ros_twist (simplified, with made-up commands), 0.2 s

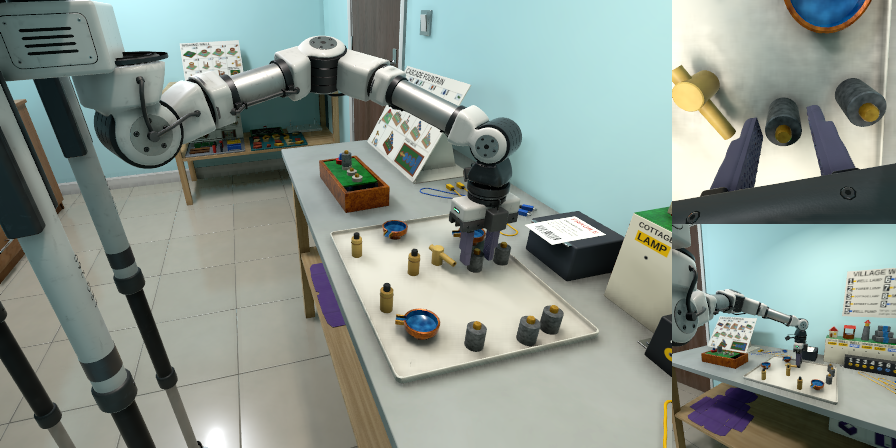R 776 -188 836, 0 1 -100, 100 -8 0, 39. Base. Camera 315 -689 1262, 29 83 -48, 93 -35 -4

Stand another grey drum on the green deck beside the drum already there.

twist: {linear: {x: 0.000, y: 0.000, z: 0.000}, angular: {x: 0.00, y: 0.00, z: 0.00}}
gripper: {position: 0.014}
cmd_vel: {linear: {x: 0.000, y: 0.000}, angular: {z: 0.00}}
